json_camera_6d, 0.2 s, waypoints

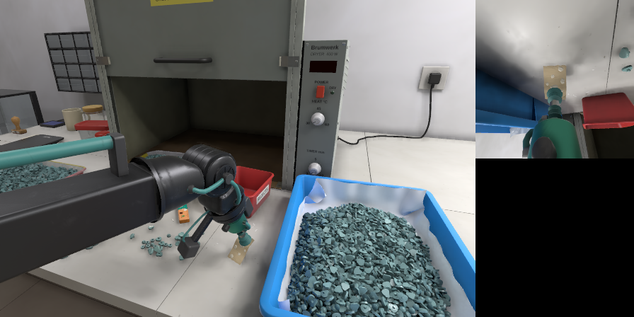R 15 158 532, 30 73 61, -83 -12 55, 0. Camera 373, -1 -93 -37
{"arm": {"position": [0.015, 0.158, 0.532], "rotation": [-0.473, 0.675, -0.566, -0.827, -0.119, 0.550], "gripper": 0.000}}

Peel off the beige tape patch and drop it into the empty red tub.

{"arm": {"position": [0.014, 0.141, 0.526], "rotation": [-0.477, 0.668, -0.571, -0.828, -0.122, 0.548], "gripper": 0.000}}
